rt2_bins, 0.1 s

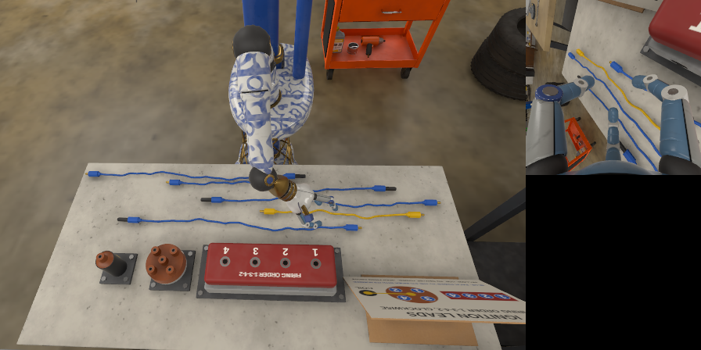R 559 209 145, 5 71 -70, -6 -70 -71, 62, tips 0 -39 147, 34 19 147, -34 19 147. Base. Camera 965 66 1014, -52 -5 -85, -3 100 -3

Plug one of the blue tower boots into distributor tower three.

0 127 139 114 127 128 130 144 128 128 128 128 128 128 128 128 128 128 128 128
